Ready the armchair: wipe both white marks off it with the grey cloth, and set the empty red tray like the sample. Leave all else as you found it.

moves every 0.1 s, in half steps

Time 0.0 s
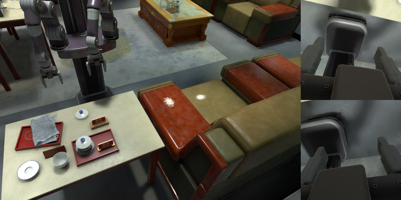C545 R347727502500600500410500456094e347604524 L421711521500600501410501456094e426599563

R500498502 L500498502
R500504482500502500500
R499514452500506500500
R497524426500510500500
R497530410500512500500
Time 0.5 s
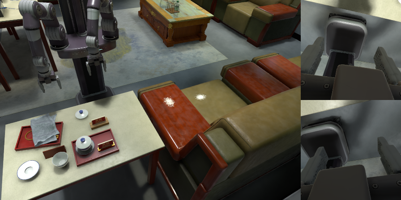C545 R346729493500600500409500459094e347608518 L421711521500600501410501456094e426599563

R498532402498512500500
R498530400498512500500
R496530400498512500500
R496532400498514500500
R498532400498514502500
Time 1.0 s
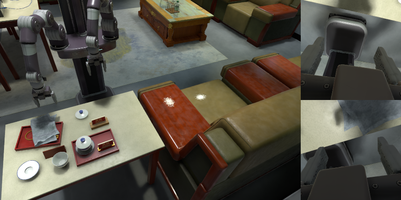C545 R345739464500600501404501471094e346622503 L421711521500600501410501456094e426599563

R498530400498512502500
R497526412498510500500
R497522430498508500500
R499512456498506500500
R500504482
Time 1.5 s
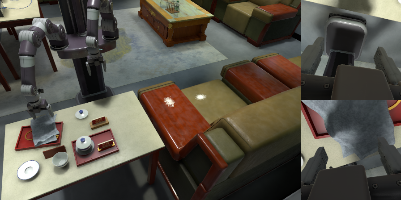C545 R344745446500600501402500478094e345637493 L421711521500600501410501456094e426599563

R502498496
hold
hold
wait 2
R502496504
R502494504
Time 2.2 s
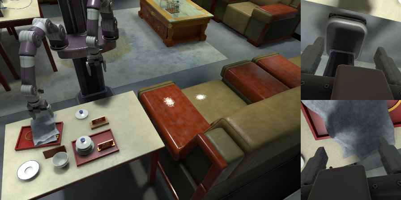C545 R345745446500600500402500478094e346637493 L421711521500600501410501456094e426599563

hold
hold
R500500498498500500491
R502512482
R507528464500502500483
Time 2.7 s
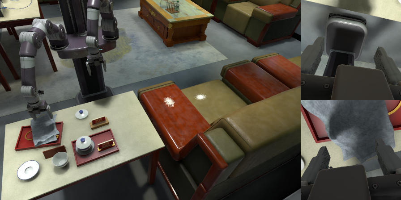C545 R345746443500600500402500479073e346639493 L421711521500600501410501456094e426599563

R511540450
R511544444500502500493
R509536450
R507530464
R504534480
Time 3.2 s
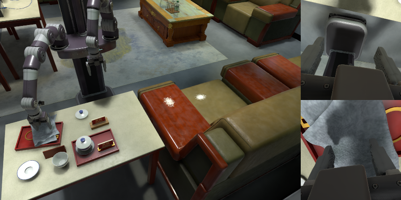C545 R347755432500600501402500480065e347658487 L421711521500600501410501456094e426599563

R502540494
R500536500
R500528502
R500520502
R500512502
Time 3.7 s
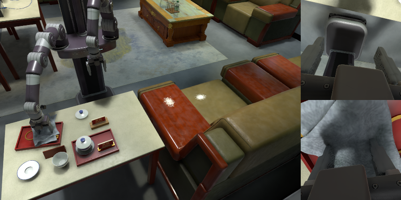C545 R347763430500600500402500480065e347667487 L421711521500600501410501456094e426599563

R500512502498500500500
hold
hold
hold
R498506504502500498490
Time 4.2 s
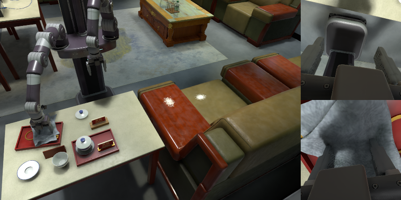C545 R348764430499600499402498480061e348667487 L421711521500600501410501456094e426599563

R498502506502500498490
R498498506500500498490
R498498506500500498490
R500498506500500500497
hold
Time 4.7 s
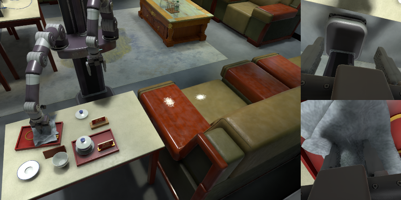C545 R347764431500600499402500480043e347666487 L421711521500600501410501456094e426599563

hold
R500500502500500500490
R500500504
R500498504500500500490
R500498504500500500490
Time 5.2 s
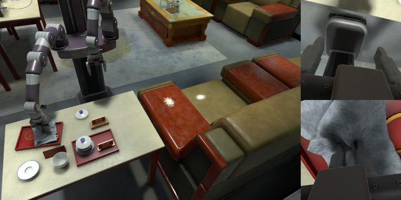C545 R347764431500600500402500480023e347665487 L421711521500600501410501456094e426599563

R500498504500500500497
hold
R500498502500500500490
R500498502
R500498504500500500494
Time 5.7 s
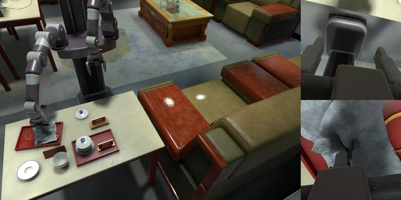C545 R347764431500600500402500480004e347665487 L421711521500600501410501456094e426599563

R500498504500500500494
hold
hold
hold
R500498504500500500490
hold
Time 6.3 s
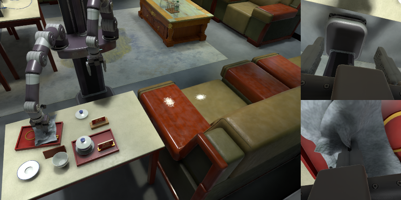C545 R347764432500600500402500480004e347665487 L421711521500600501410501456094e426599563

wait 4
R500498504
R500494506
R500472510
R500450512
R498436514
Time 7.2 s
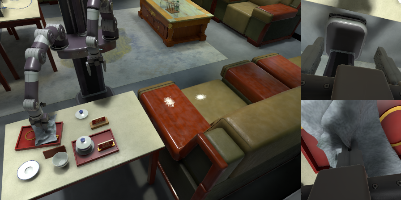C545 R347759433500600499402500480004e347658488 L421711521500600501410501456094e426599563

R498434516
R498432518
R498428522
R496422528
R493418534 L502498504500504500500
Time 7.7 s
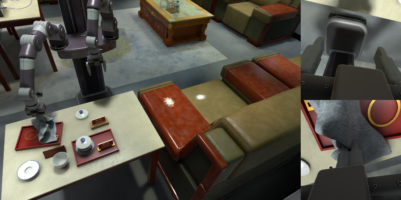C545 R346743437500600499402500480004e346640492 L421711521500600501410501456094e426599563

R493414536 L506496504498520504500
R491418538 L512494504498538508500
R483436548502510500500 L516492502498552510500
R473458560502522500500 L516490504498560510500
R465466571500530500500 L516490504496562510500
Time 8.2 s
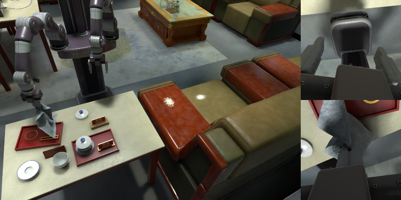C545 R342724449500600499401500487004e344621501 L423710522494600501401494489094e429598564

R459464581500536500500 L516490504494564512500
R457464587502538500500 L518490504492564512500
R457464587502538500500 L518490504490564510500
R457464585502536502500 L518490504488562510500
R457464585502536502500 L516490504488562510500
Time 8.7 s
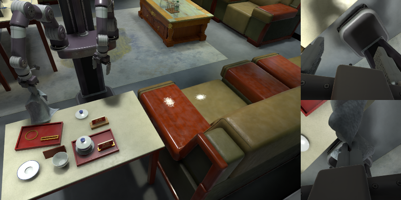C545 R332717469500600499401501516004e338606516 L427708522484599500410486540094e434597566

R457464585502538500500 L518492504486562510500
R457464585502538500500 L518492502484562510500
R455464585502538500500 L518490502482562510500
R455464585502538500500 L518490504482562510500
R455464587502538502500 L518490504480562510500
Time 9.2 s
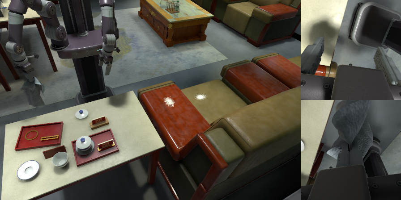C545 R319707493501600499414501550004e334596534 L432706523473596498451488587094e439597568

R457464583502536502500 L516488502478560508500
R465470569502530502500 L514490504480550506500
R473476554502524500500 L510494504486538506500
R483486532502514500500 L506496502492520504500
hold
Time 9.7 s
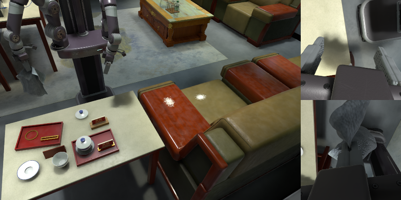C545 R311701508500600499428501569004e335591546 L434704523466594496489500599094e442598569

hold
L500500500
hold
hold
hold
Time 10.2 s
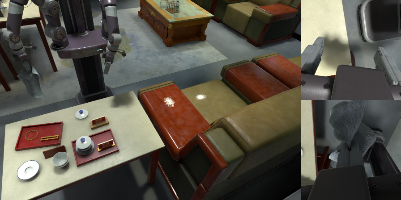C545 R311701508500600500428500569004e335591546 L435704523466594496489500599094e442598569

hold
hold
B500507508
B500520523
B500536542
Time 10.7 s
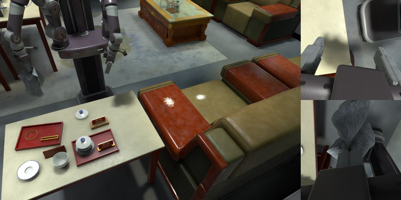C545 R313701508501600500427500568004e339591546 L436704524466594496487500599094e446598572

B500549556
B499555563
B499554562
B499546554
L490496500500502498500 B499534540
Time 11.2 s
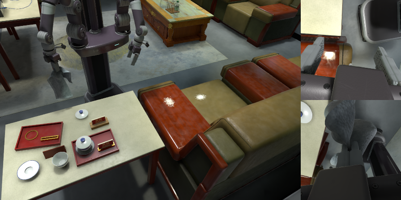C545 R360700510499600500414500551004e374591552 L477704553467594488466500594094e473598599

L492498498 B500518522
B502511513
B505517520
B509532538
B512546554
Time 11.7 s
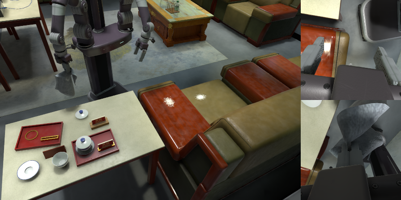C545 R378702510501600500409501542004e389591555 L490704564470594486458500591094e483598611

B514554562
B513554562
B512548555
B509534541
L492496498 B505518522
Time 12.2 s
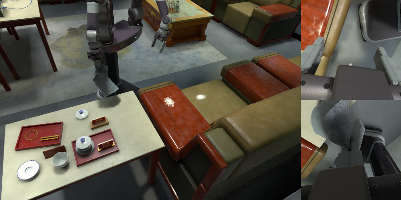C545 R425700521499600499403500523004e425591565 L524704596472594479440500580094e506598639

B504509513
B508514519
B516527537
B523541553
B527548561
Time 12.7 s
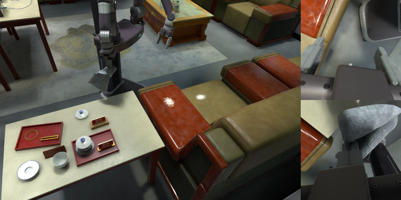C545 R447701525501600500401501513004e444591571 L537704610476594477432500573094e516598653

B527549562
B523542555
B517531541
B510516523
B507507513
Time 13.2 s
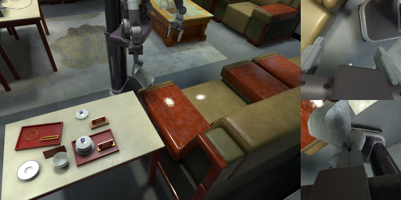C545 R486700540500600499400500496004e474591583 L560704640479594472421500561094e531598677

B514509520
B528518537
B539525553
B545529560
B544529558
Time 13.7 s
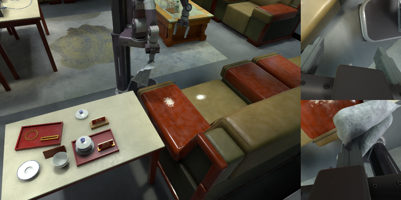C545 R519701548500600500402500481004e501591590 L578704658483594470413500549094e545598691

B535524547
B523515532
B511506516
B512504515
B524508529
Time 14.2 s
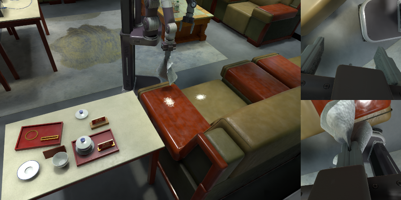C545 R542701558501600500404501471004e522591598 L589703674487594468408501539094e553597703

B539513546
B549516557
B551517559
B545515553
B534511540
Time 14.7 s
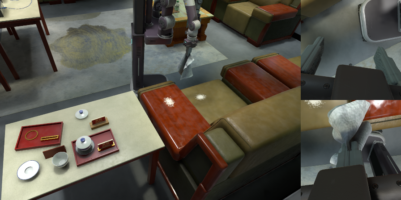C545 R587701577499600500412499453004e557591611 L611704699492594466402500521094e568598720

B518506522
hold
hold
hold
hold
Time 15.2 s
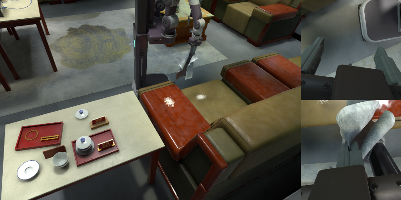C545 R593701581501600500413501450004e563591614 L613704703495594466401500517094e571598724

hold
hold
hold
hold
hold
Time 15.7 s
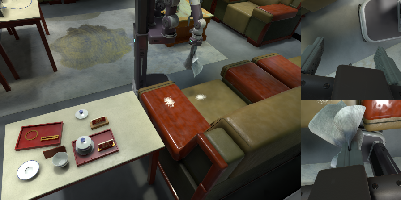C545 R593701581500600500413500450004e564591614 L613704704494594466401500517094e571598724

hold
hold
hold
R478520488500506500500
R458544473500512500500
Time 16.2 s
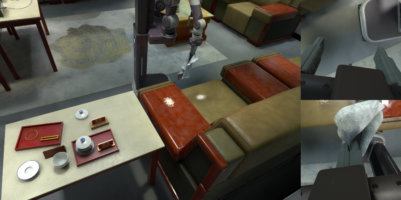C545 R592702580500600500413500451004e564592613 L613704704494594466401500517094e571598724

R445560463500518500500
R437568459498520500500
R435572457498520500500
R433572457498522502500
R433570457498522502500
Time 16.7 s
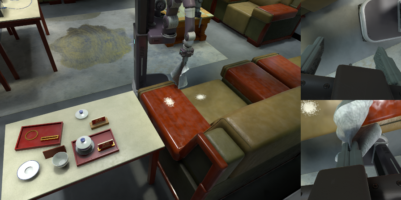C545 R577720569501600501406501467004e564601596 L613704704494594466401500517094e571598724

R435570457498522500500
R435572457498522500500
R433572457498522502500
R433572457498522502500
R435572457498522502500
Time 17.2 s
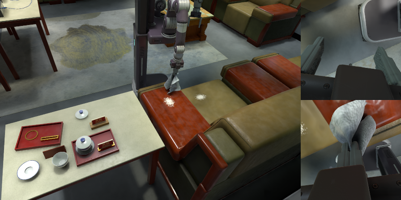C545 R560739557501600501401501486004e556616578 L613704704494594466401500517094e571598724

R435570457498522502500
R435570459498522500500
R435570457498522500500
R437570457498520502500
R449564461498516502500
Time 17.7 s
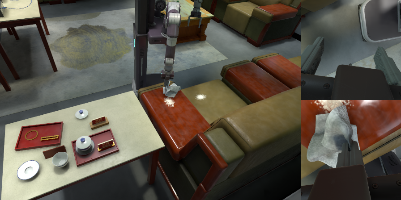C545 R545756547501600501400501503004e544635566 L613704704494594466401500517094e571598724

R463558465498512502500
R485554468
R502554470498500500500
R510546474498496500500
R508536478
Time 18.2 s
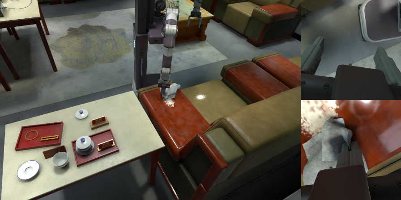C545 R540773537500600501400500508004e542651560 L613704704494594466401500517094e571598724

R504524486
R504514492498500500500
R502506496
hold
hold
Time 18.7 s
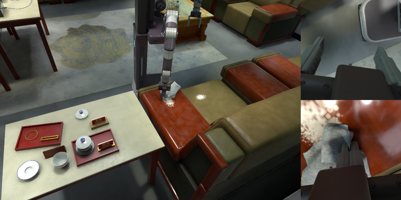C545 R541776535500600500400500507004e542654559 L613704704494594466401500517094e571598724

hold
R512504472500496500500
R523504444500492500500
R529506430500492500500
R527506430498494500500
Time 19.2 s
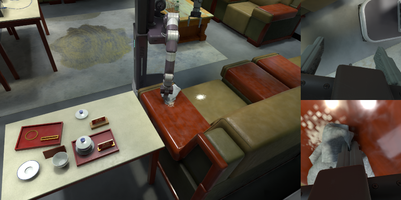C545 R544776526500600501400500503004e545658557 L613704704494594466401500517094e571598724

R527506430498494500500
R529508430498492500500
R535508435498492500500
R543508443498490498500
R557508465500488498500
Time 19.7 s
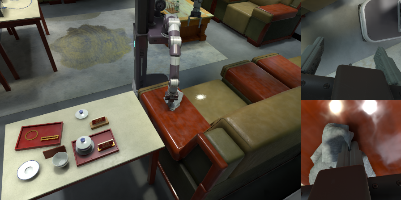C545 R552776509500600500400500496004e551667555 L613704704494594466401500517094e571598724

R564508491500486500500
R560508525500486500500
R545508553500488498500
R517508572
R493508580
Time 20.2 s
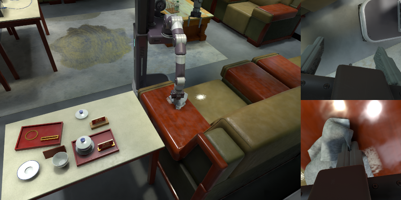C545 R564776516500600498401500486004e558663556 L613704704494594466401500517094e571598724

R479506582504502500500
R473506580504504500500
R471506578502504500500
R471504578502504502500
R471504580502506502500
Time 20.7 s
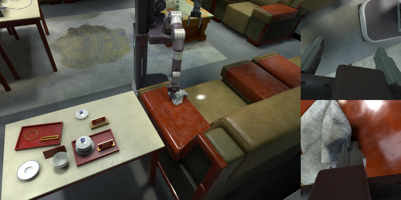C545 R558776535500600499401500490004e555655559 L613704704494594466401500517094e571598724

R471500574502506500500
R477484562502506500500
R483462546
R497438532500500500500
R514428526500494500500
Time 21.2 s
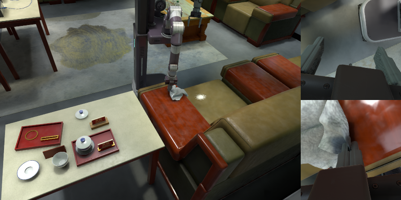C545 R554768547500600499400500493004e552645563 L613704704494594466401500517094e571598724

R538456525502486500500
R560492525502478500500
R578514527502472500500
R590518529500468500500
R594518531500466500500
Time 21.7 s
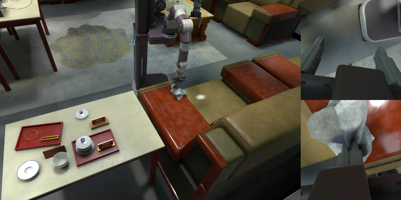C545 R572767554499600500404499471004e566642567 L613704704494594467401500517094e571598724

R596518532500466498500
R596520532500466498500
R594526531500466498500
R584540529500468498500
R576556525500472498500
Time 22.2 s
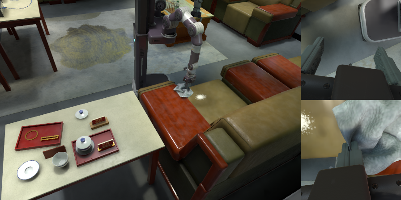C545 R596776562500600501417500445004e586649573 L613704704494594466401500517094e571598724

R566570521500476498500
R560578519498478498500
R556582519498480498500
R554580519498480498500
R548572519500482498500
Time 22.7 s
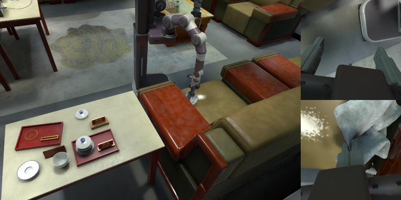C545 R610794566499600500427500432004e597670579 L614704704494594466401500517094e571598724

R542562517500484498500
R536556515500486498500
R532556513498490498500
R526546512498492498500
R522534510500492498500
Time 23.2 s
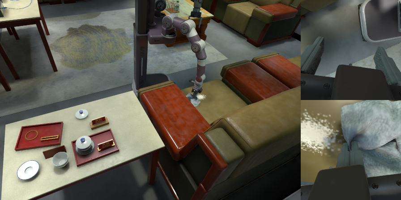C545 R620811570500600500435500424004e601687585 L614704704494594466401500517094e571598724

R514522506
R508516504
hold
R500502502498498500500
hold
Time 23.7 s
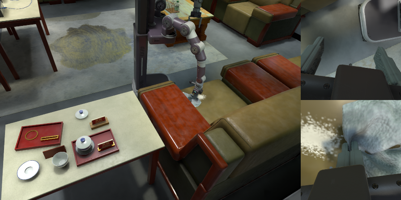C545 R621814571500600500437500423004e601692587 L613704704494594466401500517094e571598724

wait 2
R498500500
R500502500
R500502500
hold
R498500502
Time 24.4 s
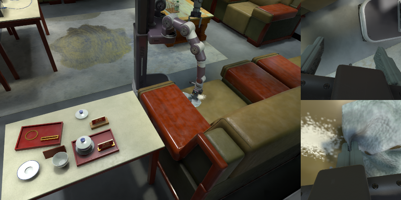C545 R622814570500600500437500423004e601693588 L613704704494594466401500517094e571598724

hold
R504500504
R526500514502492500500
R552502525500484500500
R568502531500480498500
R571502533500480498500
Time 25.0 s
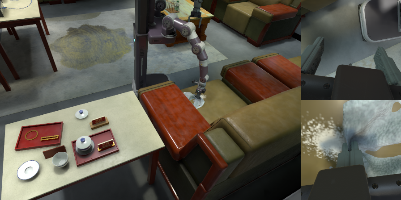C545 R631814574499600499444499417004e605695593 L613704704494594466401500517094e571598724

R571502535500480494500
R569502537498480492500
R561502543498482490500
R545504553498482492500
R511504560502484500500
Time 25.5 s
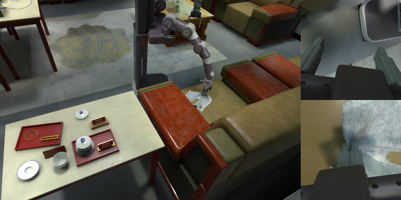C545 R647814585505600497458499409004e610699602 L613704704494594466401500517094e571598724

R475504558506488510500
R445504535506496510500
R428504507504506504500
R420504487502514502500
R420502475502518502500
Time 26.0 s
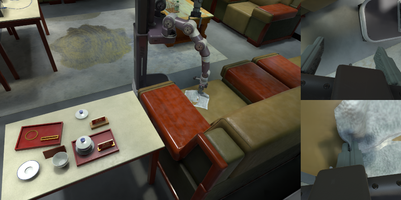C545 R635814590501600499458500409004e610693602 L613704704494594466401500517094e571598724

R422502471502518502500
R424502471500520502500
R424500471500522502500
R428498473500522502500
R440482477500518502500
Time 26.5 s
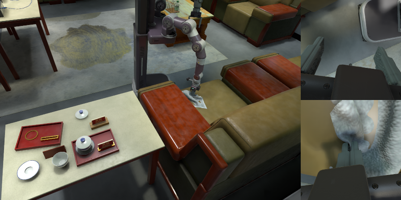C545 R617815582500600500442500418004e603690591 L613704704494594466401500517094e571598724

R458460483500514500500
R470436498e488436488 Le500502500
R476422510500504500500e486424502 Le500504500
R482416510500504500500
R484418504500506500500
